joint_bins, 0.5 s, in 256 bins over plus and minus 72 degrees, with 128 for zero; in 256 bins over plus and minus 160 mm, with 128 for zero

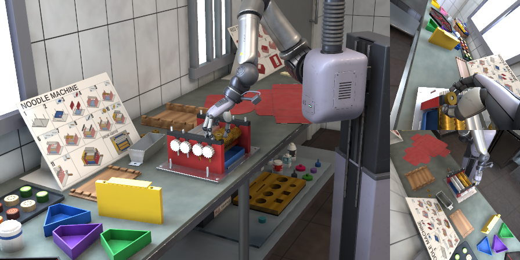R joints 149 8 42 126 -97 -41 110, 428 22 135, 0 0 -100, 100 1 0, 29, tips 13 18 105, 20 60 105, 5 60 105, -8 34 55. Torso joints 771. Base. Camera 867 1461 714, -23 -91 -35, -97 26 -3

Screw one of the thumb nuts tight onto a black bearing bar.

128 128 128 128 128 128 127 60 128 132 128 128 123 128 128 124 128 128 128 128 128 128 128 128
